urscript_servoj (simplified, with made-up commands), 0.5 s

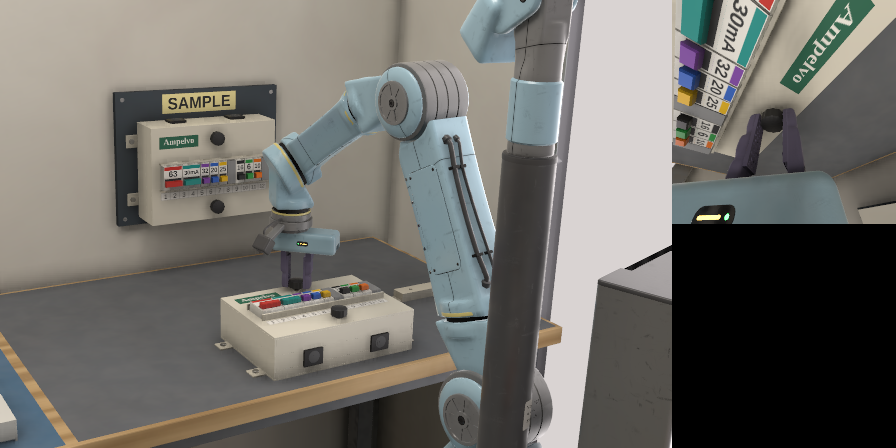R joints 9 19 -2 104 -18 67 31, 512 -85 88, 0 0 -100, 87 50 0, 23. Torso joints 393. Base. Camera -511 980 621, 63 -72 -28, -75 -66 4
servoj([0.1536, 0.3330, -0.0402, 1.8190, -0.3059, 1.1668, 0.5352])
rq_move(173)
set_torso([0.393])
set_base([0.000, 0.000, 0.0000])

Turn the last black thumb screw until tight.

servoj([0.0212, 0.3421, -0.2516, 1.8126, -0.2146, 1.1667, 1.5224])
rq_move(189)
set_torso([0.392])
set_base([0.000, 0.000, 0.0001])
